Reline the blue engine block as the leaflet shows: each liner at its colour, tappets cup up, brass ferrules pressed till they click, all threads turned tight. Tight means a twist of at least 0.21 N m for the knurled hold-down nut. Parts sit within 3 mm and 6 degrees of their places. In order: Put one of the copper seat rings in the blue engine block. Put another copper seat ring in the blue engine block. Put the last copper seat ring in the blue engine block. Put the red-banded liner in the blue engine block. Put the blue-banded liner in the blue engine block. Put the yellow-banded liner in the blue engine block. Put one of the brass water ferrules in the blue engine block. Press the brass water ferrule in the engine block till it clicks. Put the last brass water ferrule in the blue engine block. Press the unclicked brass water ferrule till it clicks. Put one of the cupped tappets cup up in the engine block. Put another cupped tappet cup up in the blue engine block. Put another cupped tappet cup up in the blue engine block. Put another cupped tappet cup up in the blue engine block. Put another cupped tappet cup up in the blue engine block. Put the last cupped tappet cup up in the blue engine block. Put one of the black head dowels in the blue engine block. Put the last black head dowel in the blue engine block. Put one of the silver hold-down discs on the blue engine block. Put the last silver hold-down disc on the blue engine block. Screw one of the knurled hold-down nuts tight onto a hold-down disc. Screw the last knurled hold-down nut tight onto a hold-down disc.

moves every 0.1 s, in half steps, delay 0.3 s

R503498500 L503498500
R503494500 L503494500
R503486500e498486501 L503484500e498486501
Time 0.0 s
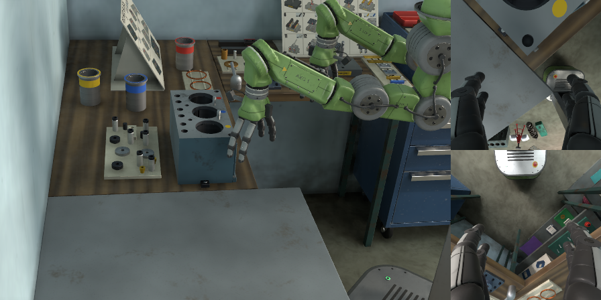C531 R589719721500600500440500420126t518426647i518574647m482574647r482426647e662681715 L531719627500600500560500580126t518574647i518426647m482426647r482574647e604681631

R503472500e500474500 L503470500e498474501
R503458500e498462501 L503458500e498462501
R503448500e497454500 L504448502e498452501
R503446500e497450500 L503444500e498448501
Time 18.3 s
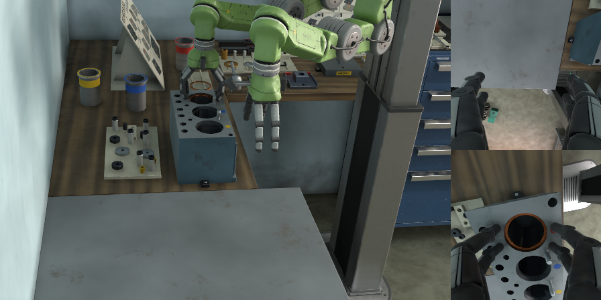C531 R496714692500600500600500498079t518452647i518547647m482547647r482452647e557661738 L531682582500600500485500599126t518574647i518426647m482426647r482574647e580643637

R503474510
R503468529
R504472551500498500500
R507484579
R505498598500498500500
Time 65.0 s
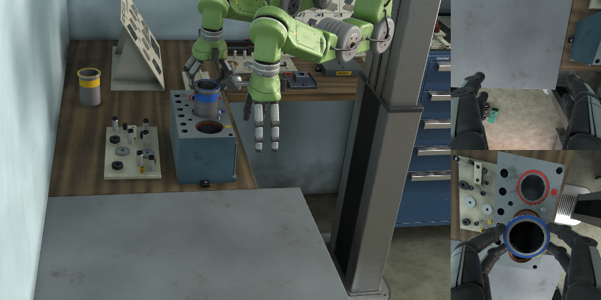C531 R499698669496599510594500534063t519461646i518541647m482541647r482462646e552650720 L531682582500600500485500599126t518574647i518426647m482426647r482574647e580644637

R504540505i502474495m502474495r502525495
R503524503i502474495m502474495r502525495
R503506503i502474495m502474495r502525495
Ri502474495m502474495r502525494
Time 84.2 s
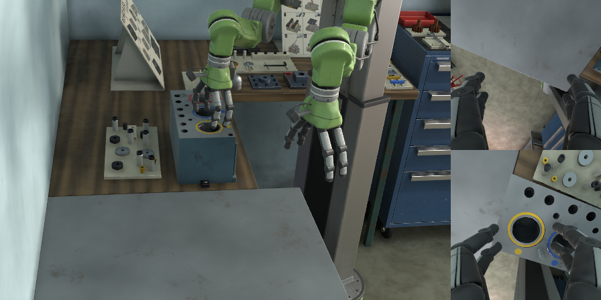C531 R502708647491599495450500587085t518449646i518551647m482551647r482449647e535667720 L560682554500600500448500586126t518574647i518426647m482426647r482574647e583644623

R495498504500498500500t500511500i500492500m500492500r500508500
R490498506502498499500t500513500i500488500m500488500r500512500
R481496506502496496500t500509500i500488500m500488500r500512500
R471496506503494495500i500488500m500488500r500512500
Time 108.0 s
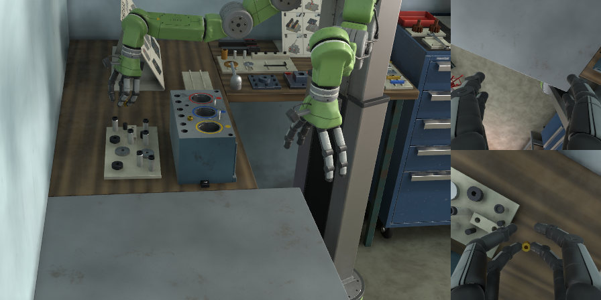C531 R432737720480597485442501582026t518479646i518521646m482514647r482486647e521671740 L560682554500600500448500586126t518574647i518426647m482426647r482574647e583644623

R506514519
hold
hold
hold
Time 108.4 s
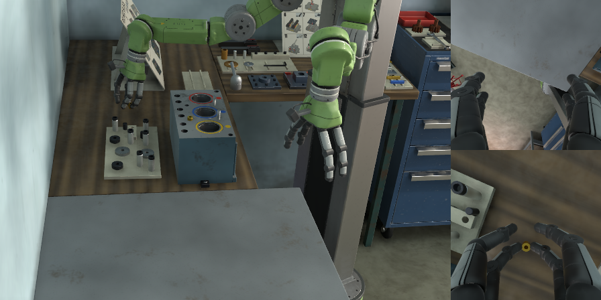C531 R433744729479597487448500585026t518479646i518521646m482514647r482486647e523674742 L560682554500600500448500586126t518574647i518426647m482426647r482574647e583644623

hold
R501508502
R502516499500502500500
R502518499
R500516500
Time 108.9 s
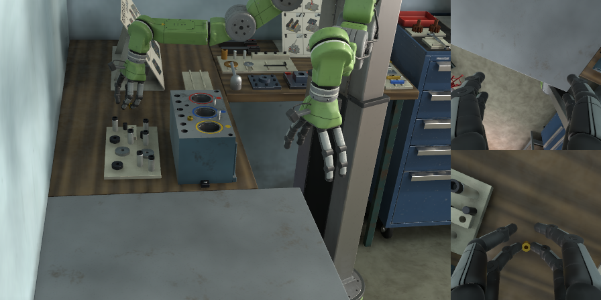C531 R433744729479597487448500585026t518479646i518521646m482514647r482486647e523674742 L560682554500600500448500586126t518574647i518426647m482426647r482574647e583644623

R501514502
R501510502
hold
hold
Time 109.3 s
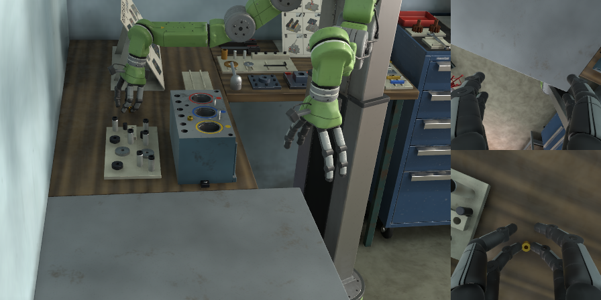C531 R433748729479597487448500586026t518479646i518521646m482514647r482486647e523675741 L560682554500600500448500586126t518574647i518426647m482426647r482574647e583644623

hold
R501498502500498500500m500497499r500503499
Rm500499500r500501500
Rt500499500i500501500m500501500r500499500
Rt500498500i500502500m500502500r500498500
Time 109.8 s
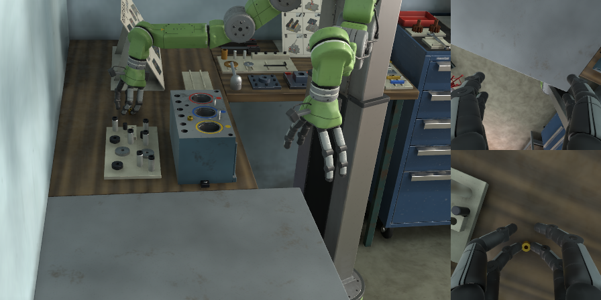C531 R433749729479597487448500586026t518479646i518521646m482514647r482486647e523675741 L560682554500600500448500586126t518574647i518426647m482426647r482574647e583644623

Rm500502500
R501496502t500501500i500501500
R501490502i500498500m500503500r500497500
R501484502i500498500m500506499r500494499
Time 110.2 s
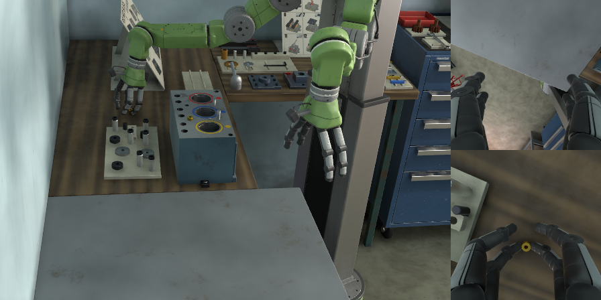C531 R433749729479597487448500585028t518478646i518522646m482516648r482484648e522675741 L560682554500600500448500586126t518574647i518426647m482426647r482574647e583644623

R501480502m500505499r500495499
R503480500m500503499
R503486500
R501494502
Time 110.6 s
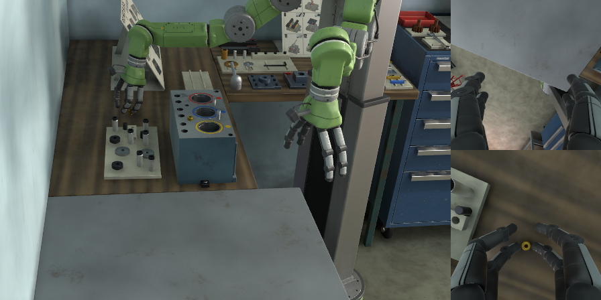C531 R433746729479597487448500585026t518479646i518521646m482519647r482481647e523674741 L560682554500600500448500586126t518574647i518426647m482426647r482574647e583644623

hold
hold
hold
hold
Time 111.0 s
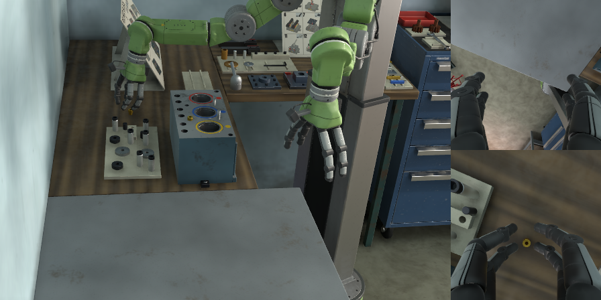C531 R433744729479597487448500585025t518479646i518521646m482521646r482479647e523674741 L560682554500600500448500586126t518574647i518426647m482426647r482574647e583644623

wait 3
R500506500
R502514499
R503516500
R501514502
R501512502
R501510502
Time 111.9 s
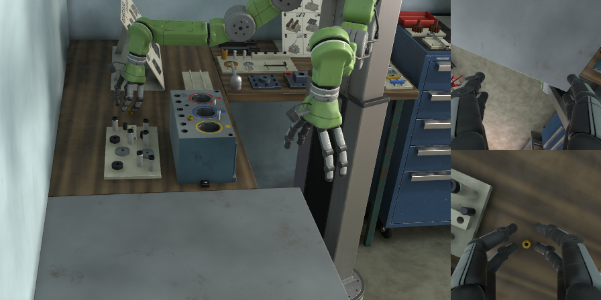C531 R433746729479597487448500585025t518479646i518521646m482521646r482479647e523674741 L560682554500600500448500586126t518574647i518426647m482426647r482574647e583644623

R501506502
hold
hold
hold
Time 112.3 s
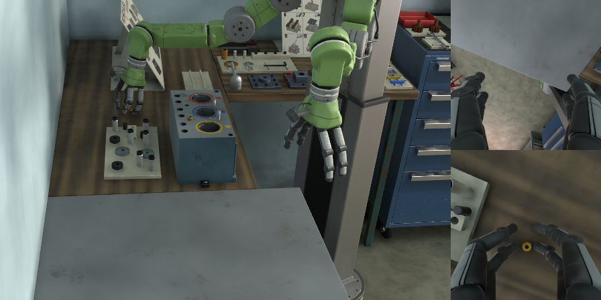C531 R433749729479597487448500585025t518479646i518521646m482521646r482479647e522675741 L560682554500600500448500586126t518574647i518426647m482426647r482574647e583644623

Rm500496500r500504500
hold
Rm500496500r500504500
Rm500495500r500505500
Rm500495500r500505500
Rm500495499r500505499
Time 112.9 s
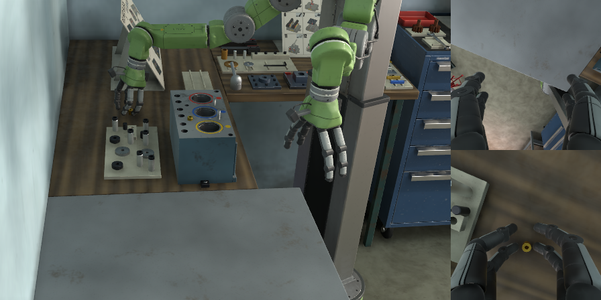C531 R433749729479597487448500585025t518479646i518521646m482518646r482482647e522675741 L560682554500600500448500586126t518574647i518426647m482426647r482574647e583644623

Rm500494499r500506499
Rm500494498r500507498
hold
hold
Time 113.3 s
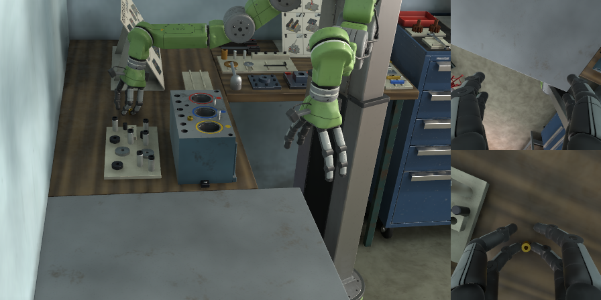C531 R433749729479597487448500585025t518479646i518521646m482514647r482485647e522675741 L560682554500600500448500586126t518574647i518426647m482426647r482574647e583644623

R501486502
R502470496
R497454479
R496444459
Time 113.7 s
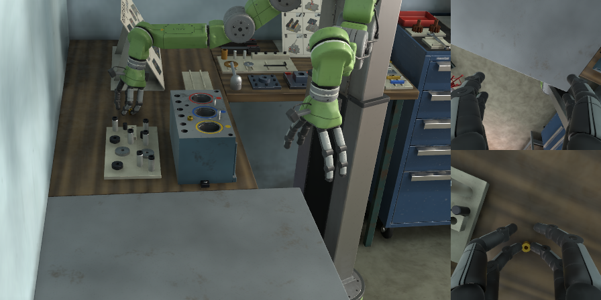C531 R433749729479597487448500585025t518479646i518521646m482514647r482486647e523675741 L560682554500600500448500586126t518574647i518426647m482426647r482574647e583644623

R496434437
R501430421499502498500
R510430413
R518430411
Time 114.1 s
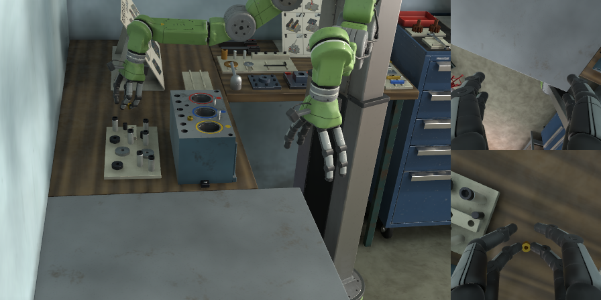C531 R432739723478597487448499585025t518479646i518521646m482514647r482486647e522672739 L560682554500600500448500586126t518574647i518426647m482426647r482574647e583644623

R531434413
R541436415
R553440420
R564446424
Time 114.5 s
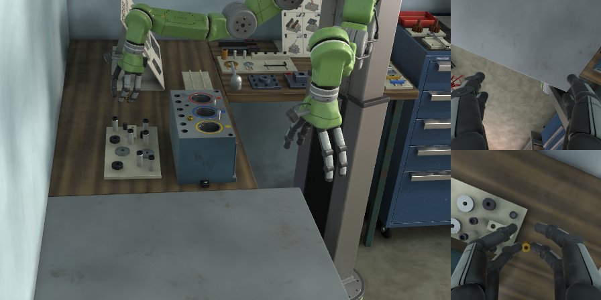C531 R435724704479597487449500586025t518479646i518521646m482514647r482486647e522669735 L559682554500600500448500586126t518574647i518426647m482426647r482574647e583644623

R576454432
R588462440
R599472452
R604482464
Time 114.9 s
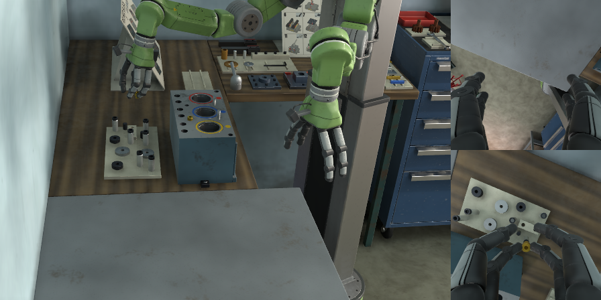C531 R447712687478597487449500586025t518479646i518521646m482514647r482486647e528666733 L560682554500600500448500586126t518574647i518426647m482426647r482574647e583644623

R602494478e550496528
R595504488
R570514496
R544518499
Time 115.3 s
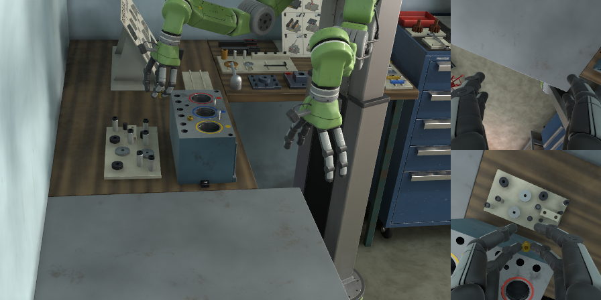C531 R468707677478597487449500586025t518479646i518521646m482514647r482486647e538666737 L560682554500600500448500586126t518574647i518426647m482426647r482574647e583644623

R521514503
hold
hold
hold
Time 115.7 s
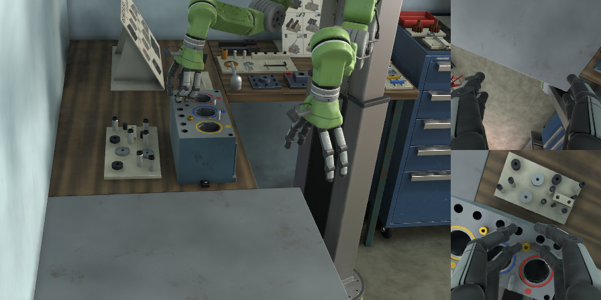C531 R481709676478597487449500586025t518479646i518521646m482514647r482486647e543667741 L560682554500600500448500586126t518574647i518426647m482426647r482574647e583644623

R502504506
R502508506
R502506506
hold
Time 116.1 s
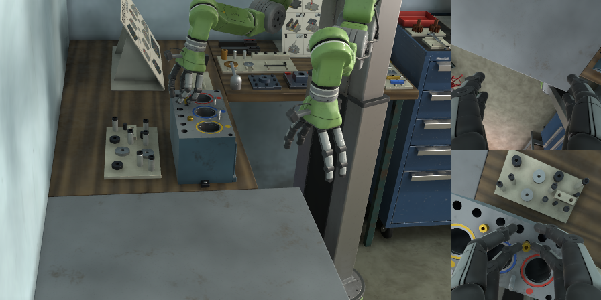C531 R481710676479597487449500586025t518479646i518521646m482514647r482486647e543667742 L560682554500600500448500586126t518574647i518426647m482426647r482574647e583644623

hold
R501500502
hold
R501502502
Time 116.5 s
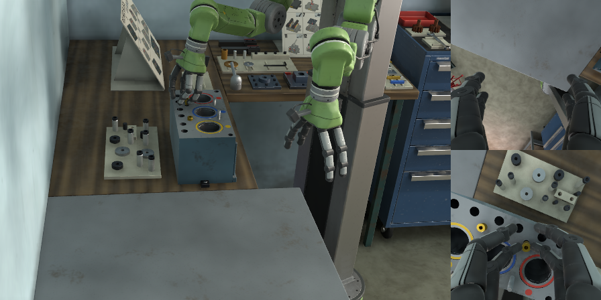C531 R481711677479597487448500586025t518479646i518521646m482514647r482486647e544667742 L560682554500600500448500586126t518574647i518426647m482426647r482574647e583644623

R501504504
R501508504
R500508503
R501506502
hold
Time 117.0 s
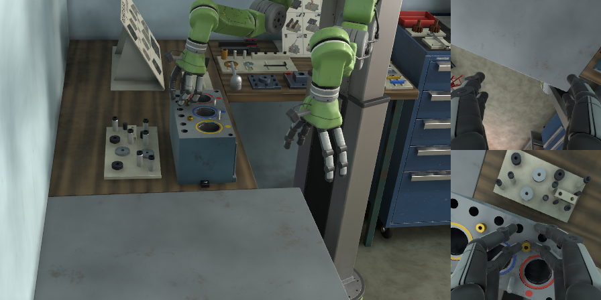C531 R481712677479597487448500586025t518479646i518521646m482514647r482486647e544668742 L560682554500600500448500586126t518574647i518426647m482426647r482574647e583644623

hold
R500500503500498500500m500496499r500504499
Rm500499500r500502500
Rt500499500i500501500m500501500r500499500
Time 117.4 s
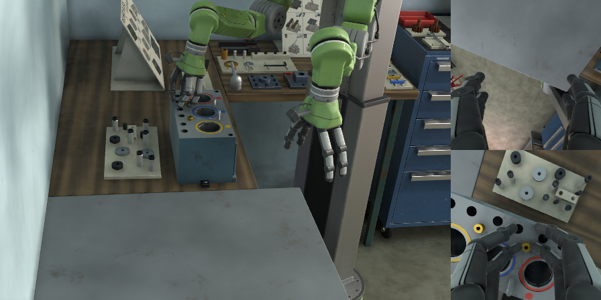C531 R481713677479597487448500586025t518479646i518521646m482514646r482487647e544668742 L560682554500600500448500586126t518574647i518426647m482426647r482574647e583644623

Rt500498500i500502500m500501500
R501494502m500502500r500498500
R501486502t500501500i500499500m500501500
R500482503
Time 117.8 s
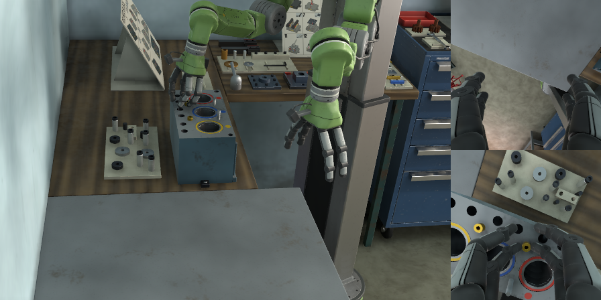C531 R481713677479597487448500585027t518479646i518521646m482515647r482486647e544668742 L560682554500600500448500586126t518574647i518426647m482426647r482574647e583644623

R501484504m500504500r500496500
R503488503500502500500m500505500r500494500
hold
hold
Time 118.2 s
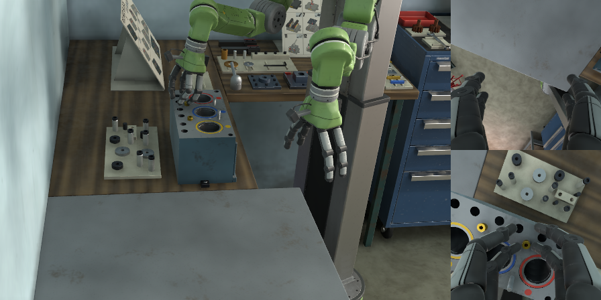C531 R481710677479597487448500585025t518479646i518521646m482516647r482484647e544667742 L560682554500600500448500586126t518574647i518426647m482426647r482574647e583644623

Ri500501500
R501500502
R505500496
R510500487
R511498482
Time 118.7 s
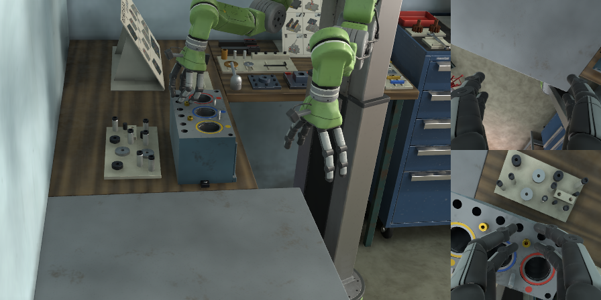C531 R481709677479597487448500586025t518480646i518521646m482521647r482479647e543667742 L560682554500600500448500586126t518574647i518426647m482426647r482574647e583644623

R513498484
R508498491
R505500496
R503502500
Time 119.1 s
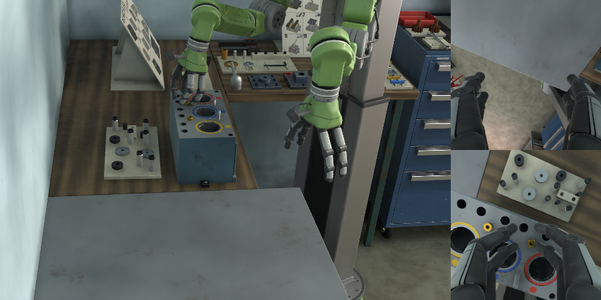C531 R483709674479597487448500586026t518479646i518521646m482521647r482479647e543667740 L560682554500600500448500586126t518574647i518426647m482426647r482574647e583644623

R501506502
R500510503
R500514503
R500518503
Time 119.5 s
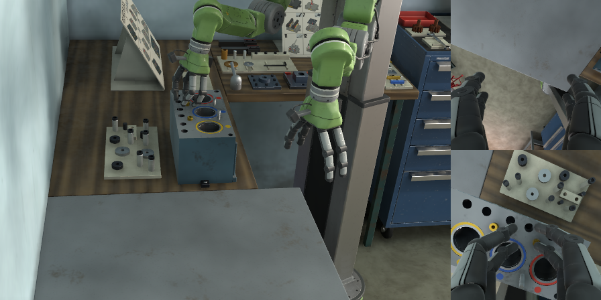C531 R484710672479597487448500586026t518479646i518521646m482521647r482479647e542667740 L560682554500600500448500586126t518574647i518426647m482426647r482574647e583644623

R503524503
R503528503
R503532503m500502502
Rm500502503
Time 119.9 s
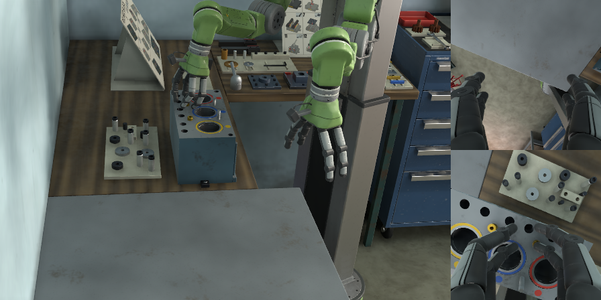C531 R484711672478597487449500586026t518479646i518521646m482520645r482479647e542668740 L560682554500600500448500586126t518574647i518426647m482426647r482574647e583644623

R504530502m500503504
Rm500503505
Rm500503506
R504526502m500503507
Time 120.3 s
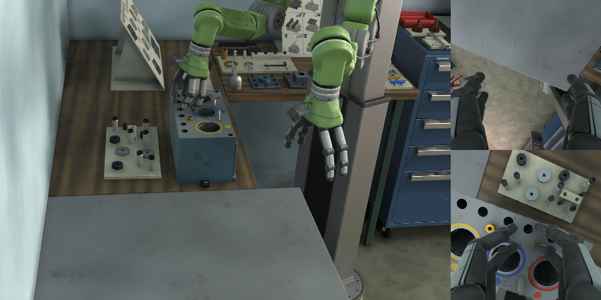C531 R484712673478597488448499586026t518479646i518521646m482520643r482479647e542668740 L560682554500600500448500586126t518574647i518426647m482426647r482574647e583644623

R503514503m500504507
R503500503m500504507
R500486503
R493474504m500505503
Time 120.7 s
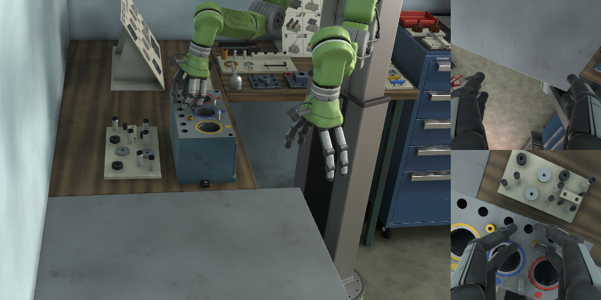C531 R484711672478597488448499586026t518479646i518521646m482520645r482479647e542668740 L560682554500600500448500586126t518574647i518426647m482426647r482574647e583644623

R470468508
R448476513m500499497
R425498517m500497496
R409522517
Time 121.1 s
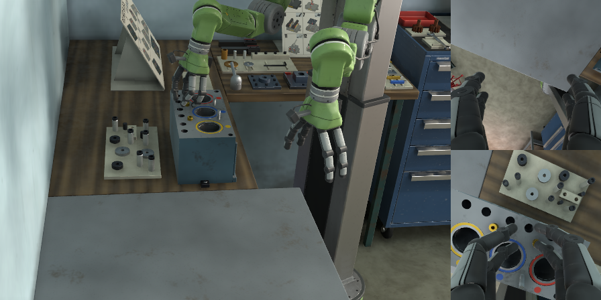C531 R483708672479597488448500586026t518479646i518521646m482524651r482479647e541666739 L559683554500600500448500586126t518574647i518426647m482426647r482574647e583644623

R402544515
R407558514
R415568512
R423574511
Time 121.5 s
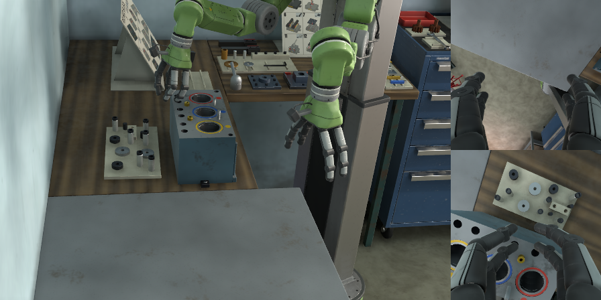C531 R466709675480597487448500586026t518479646i518521646m482521647r482479647e533666733 L560682554500600500448500586126t518574647i518426647m482426647r482574647e583644623

R431574509
R443570507
R460554505
R474538504
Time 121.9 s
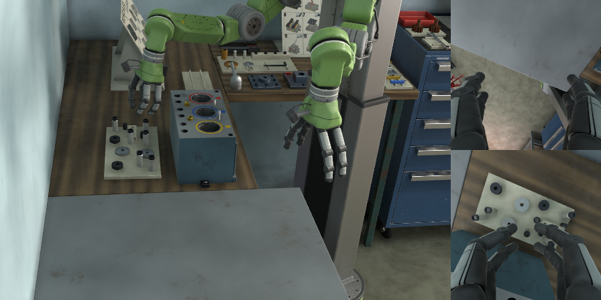C531 R448724676480597488448500586026t518479646i518521646m482521647r482479647e523669728 L560682554500600500448500586126t518574647i518426647m482426647r482574647e583644623

R488520502
hold
hold
hold
